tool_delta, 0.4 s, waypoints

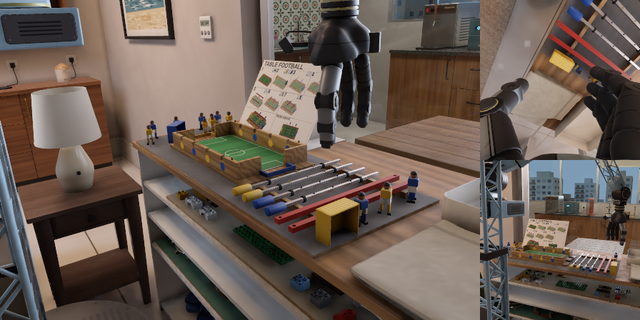R 163 179 692, 2 100 1, 46 -2 89, 102, tips 0 -67 176, 30 58 178, 0 58 178, -30 58 178. Base. Camera 420, -2 32 95, 100 6 0

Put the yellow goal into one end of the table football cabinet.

R499506586498499550479t500518500i500489500m500489500r500489500 B500500500
